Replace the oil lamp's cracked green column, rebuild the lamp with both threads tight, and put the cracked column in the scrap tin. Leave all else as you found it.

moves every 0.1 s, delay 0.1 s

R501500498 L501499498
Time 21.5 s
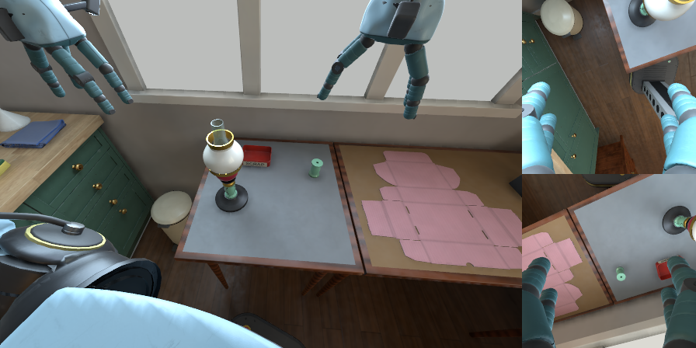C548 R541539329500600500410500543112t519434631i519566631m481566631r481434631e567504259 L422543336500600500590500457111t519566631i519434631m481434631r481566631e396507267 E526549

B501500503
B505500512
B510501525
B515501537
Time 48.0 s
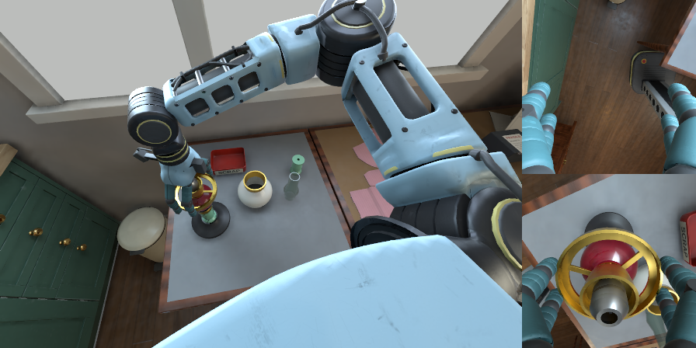C555 R458605312500600500518500598097t518443631i519557632m481557632r481443631e530531330 L370541233500600500588500548111t519566631i519434631m481434631r481566631e410506171 E472556

Rr500527502
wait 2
R501503500
R501506500500497500500
R501506500500486500500e499502500
R501506500500471500500e500504501
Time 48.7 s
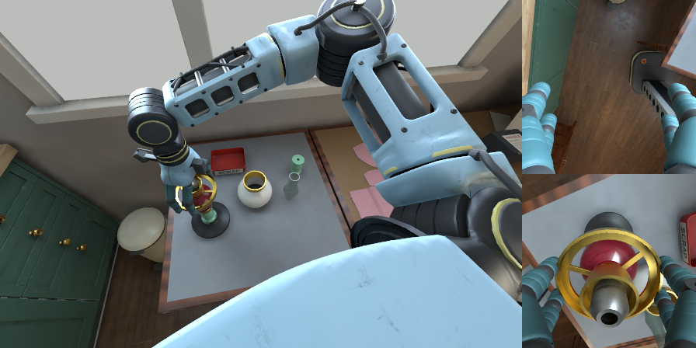C555 R458606312500600500516500599093t519446632i519555632m481555632r481445632e529531330 L370541233500600500588500548111t519566631i519434631m481434631r481566631e410506171 E472556

R501506500500454500500e501506502
R501506500500440500500e500507502
R501506500500432500500
R501506500500428500500
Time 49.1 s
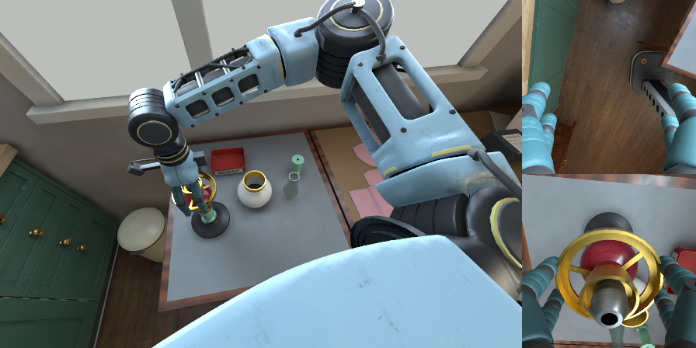C555 R458606312500600501466499594093t519446632i519555632m481555632r481445632e529532331 L369541234500600500588500548111t519566631i519434631m481434631r481566631e409506172 E472556

R501506500500427499500
R501506500500426499500e500509502
R501506500500426499500e501508502
R501506500499426500500e501508502
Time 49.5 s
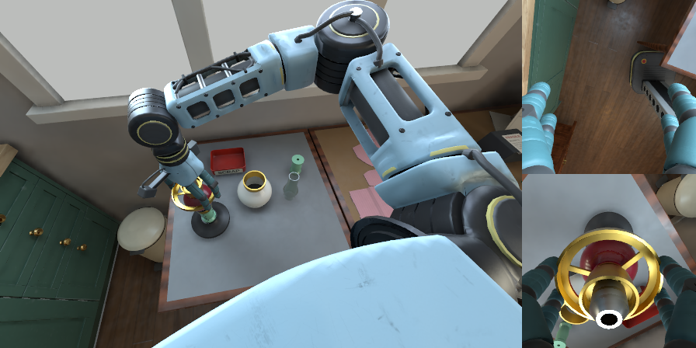C555 R458606312500600501408500540093t519445632i519555632m481555632r481445632e530535332 L369541234500600500588500548111t519566631i519434631m481434631r481566631e409506172 E472556

R501505500499426500500e501509502
R501505500500426500500e501509502
R501506500500426500500e499508501
R501506500500426499500
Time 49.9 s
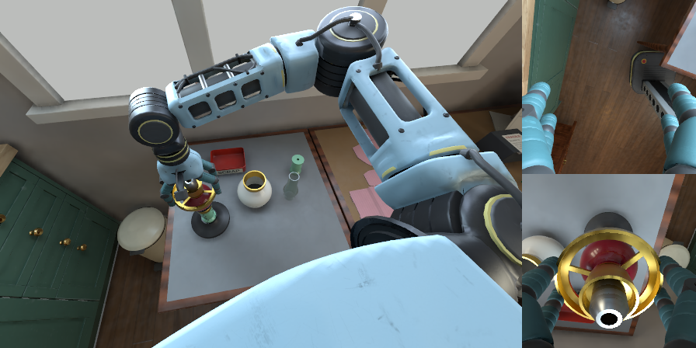C555 R458606312499600500405500469093t519445632i519555632m481555632r481445632e530537332 L369541234500600500588500548111t519566631i519434631m481434631r481566631e409506172 E472556

R501505500500426499500
R501505500500426500500e499508501
R501506500500426500500e499507501
R501505500500426500500e500506501
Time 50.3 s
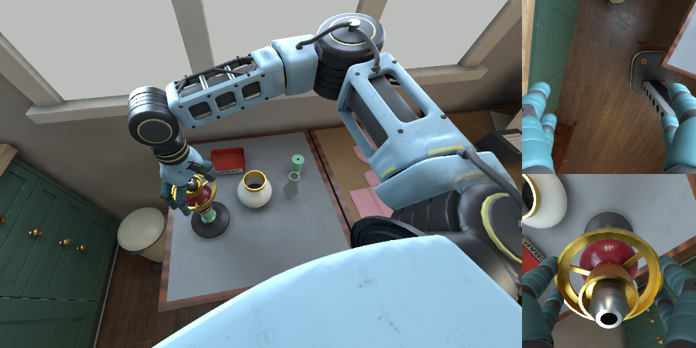C555 R458605312500600500467500405093t519445632i519555632m481555632r481445632e531539332 L369541233500600500588500548111t519566631i519434631m481434631r481566631e409506172 E472556

R501505500500426500500e500506501
R501505500500426500500e500507501
R501505500500426500500e500507501
R501505500501426500500e498505500
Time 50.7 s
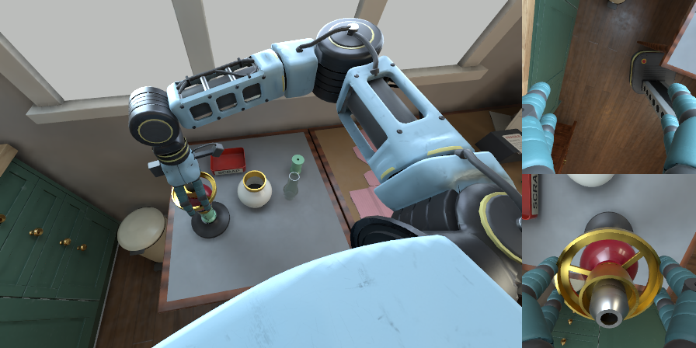C555 R458605312500600500547500412093t519446632i519555632m481555632r481445632e531540333 L369541234500600500588500548111t519566631i519434631m481434631r481566631e409506172 E472556

R501505500501426500500
R501505500500428500500
R501505500500438500500
R501505500500451500500t500512502i500481502m500480502r500520502
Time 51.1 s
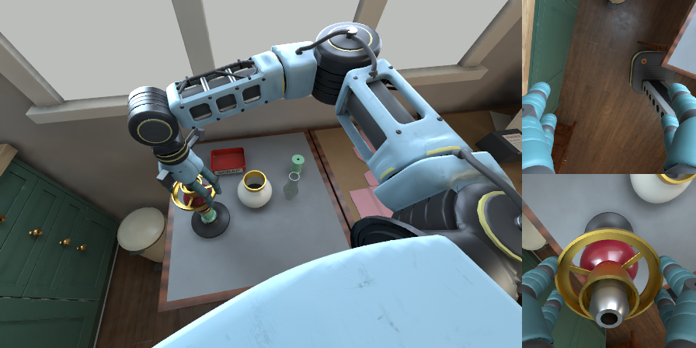C555 R458605312500600500596500474093t519446632i519555632m481555632r481445632e531542333 L369541234500600500588500548111t519566631i519434631m481434631r481566631e409506172 E472556

R501504500500468500500t500504501i500494501m500493501r500507501
R501502500t500499500i500501500m500501500r500499500e500499500
R501500500t500497500i500503500m500503500r500497500
R501498500500499500500t500495500i500504501m500504501r500495500
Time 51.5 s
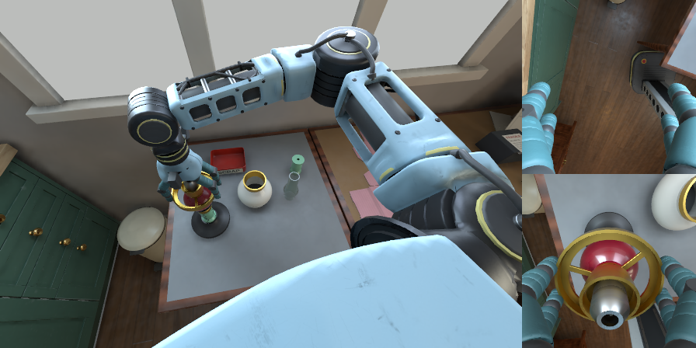C555 R458606312500600500600500508097t519444632i519557632m481557632r481444632e531543333 L369541233500600500588500548111t519566631i519434631m481434631r481566631e410506172 E472556

R502497499500512501500t499491500i500507500m500507500r500491500
R502498499500528501500t499492500i500507500m500508500
R502499499500546500500i500505499m500505499
R501500499500559500500e498496499
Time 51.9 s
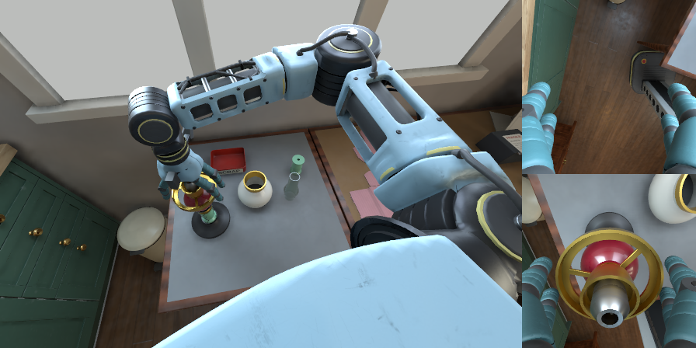C555 R458605312500600500600500491112t519435632i519564632m481565632r481435632e532542333 L370541233500600500588500548111t519566631i519434631m481434631r481566631e410506171 E472556

R501500500500567500500
R501500500500571500500
R501499500500573500500e499494499
R502499500500573500500
